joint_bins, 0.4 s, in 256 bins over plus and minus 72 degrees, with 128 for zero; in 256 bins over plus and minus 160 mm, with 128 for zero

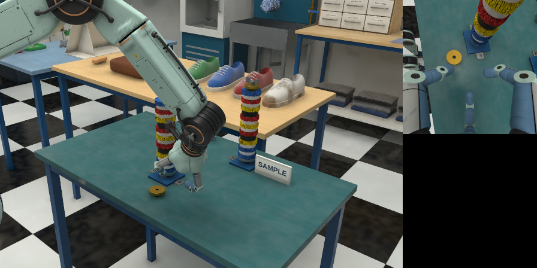R joints 48 52 85 45 62 -40, 425 -298 80, 26 52 -81, 80 -59 -12, 58, tips 0 -41 143, 30 18 136, -30 17 136. Torso joints 279. Base. Camera -248 -930 612, 70 58 -41, 65 -76 2

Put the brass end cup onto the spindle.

123 123 133 114 119 114 88 128 131 124 127 128 127 129 128 127 128 128 128 128
